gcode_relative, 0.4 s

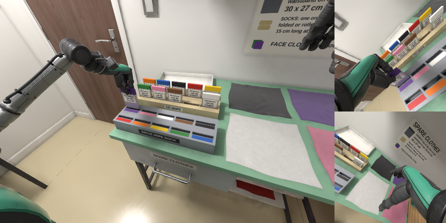R 511 -145 1129, 0 0 -100, 100 0 0, 96, tips 15 -12 123, 21 106 124, 4 106 125, -13 107 122, -28 104 102. L 555 354 951, 9 1 -100, -98 18 -9, 3, tips 16 -35 124, 22 -55 127, 5 -53 125, -12 -50 121, -28 -50 110. Base. Head 20 30. Camera 176 31 1231, 69 30 -66, 33 -94 -7

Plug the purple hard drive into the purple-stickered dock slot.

T2 G91 G1 X-0.4 Y-0.3 Z-9.0 A-0.1 B0.2 C0.4 S0.0
